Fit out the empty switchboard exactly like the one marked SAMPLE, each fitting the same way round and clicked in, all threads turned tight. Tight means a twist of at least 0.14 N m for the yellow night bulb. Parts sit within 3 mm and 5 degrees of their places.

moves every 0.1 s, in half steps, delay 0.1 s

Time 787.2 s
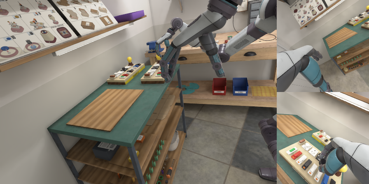C525 R528587587493599490401495516020t520537653i533577654m509577655e646609586 L529545366500600499595500467119t522514652i530370654m506370654e646496290

R441526509511498488500
R446530508509500492500
R453536507507500496500
R458540507506500498500
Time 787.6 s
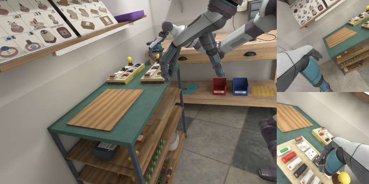C525 R517592590502600497401502514020t520537653i533577654m509577655e634602585 L529545366500600499595500467119t522514652i530370654m506370654e646496290

R468534506
R477528504503500500500
R487518503
R496508501t501510497i500498500m500494497
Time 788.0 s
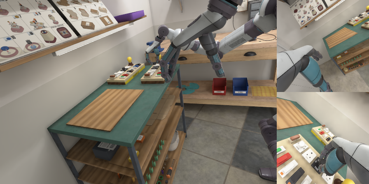C525 R510599591504600499401504514020t520537653i533577654m509577655e631601583 L529545366500600499595500467119t522514652i530370654m506370654e646497290

hold
hold
hold
R500502500
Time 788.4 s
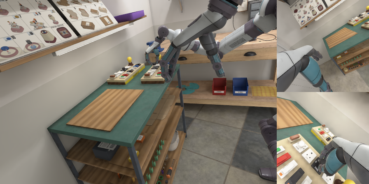C525 R509600591503600500401503514020t521537653i533577654m509577654e631601583 L529545366500600500595500467119t522514652i530370654m506370654e646497290

R503506497
R506508498
R503506500
R500504500
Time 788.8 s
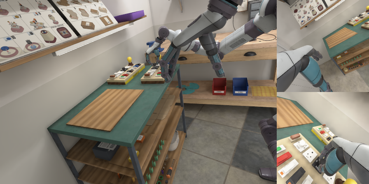C525 R510601591503600500401503514020t522537653i533577654m509577654e632602582 L529545366500600500595500467119t522514652i530370654m506370654e646497290

R499506498499500498500
R500508500t499509498i499497499m500494498
R500508500
R500510500
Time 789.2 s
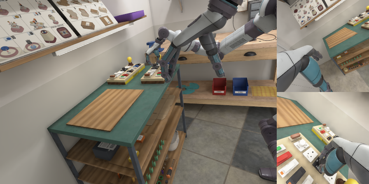C525 R510602591504600499401504514020t521537653i533577654m509577654e632603582 L529545366500600500595500467119t522514652i530370654m506370654e646497290

R500510500
R500510500
R500508500
R502506499
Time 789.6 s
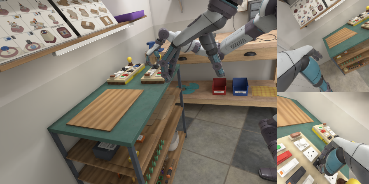C525 R510604591504600499401504514020t521537653i533577654m509577654e632603582 L529545366500600500595500467119t522514652i530370654m506370654e646497290

R502504499
hold
hold
R500500500t500506499i500498500m500496499
R500498500t500501500i500499500m500499500
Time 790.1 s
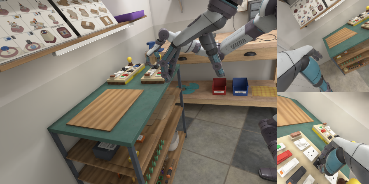C525 R510605591504600499401504514020t521537653i533577654m509577655e633604582 L529545366500600500595500467119t522514652i530370654m506370654e646497290

Rt500499500i500501500m500501500
R502496499
R500496500t500499500i500501500
R500492500i500501500m500501500
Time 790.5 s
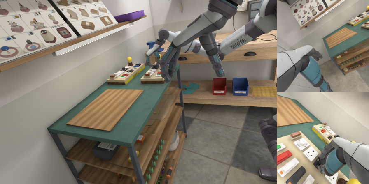C525 R510605591504600499401504514023t520535653i533578654m509579655e633604582 L529545366500600500595500467119t522514652i530370654m506370654e646497290

R500480500t500496500i500504500m500504500
R500466500t500492499i500508500m500509499
R501464502t501490500i500511500m500511499
R508470503500500497500t501493500m500508500
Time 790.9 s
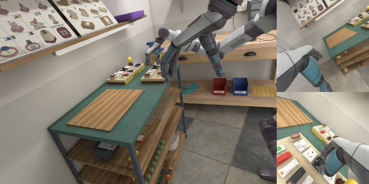C525 R510601591504600499401504514031t520532653i533582654m509583655e631602582 L529545366500600500595500467119t522514652i530370654m506370654e646497290

R525484507499500487500t501497500m500503500
R537494513497500481500
R535502512497500484500
R525504507498500489500
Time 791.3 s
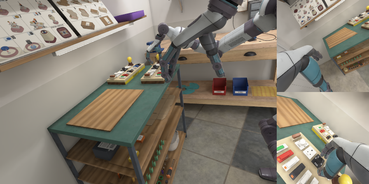C525 R515597592511599499402511514045t521525653i533590654m509591654e631599585 L529545366500600500595500467119t522514652i530370654m506370654e646497290

R514512504499500493500
R504518502
R500522500
R500520500
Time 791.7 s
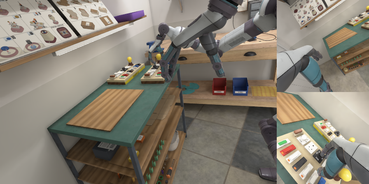C525 R519599593517599498402517514045t521525653i533590654m509591654e632599586 L529545366500600500595500467119t522514652i530370654m506370654e646497290

R500520500
R500522500i501503501
hold
Ri501505501
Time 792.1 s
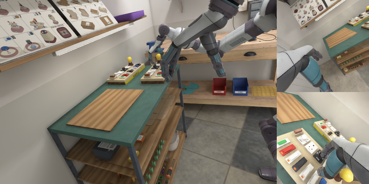C525 R519600593515599498402515514043t521525653i533588654m509591654e633600585 L530545366500600500595500467119t522514652i530370654m506370654e646496290

hold
Ri501506502
R501522502i502507502
R501524502
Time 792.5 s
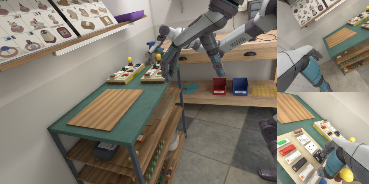C525 R519601593515599498402515514044t521525653i533588654m509591654e633600585 L529545366500600500595500467119t522514652i530370654m506370654e646497290

R500530500i502508502
Ri501509502
hold
Ri501510502
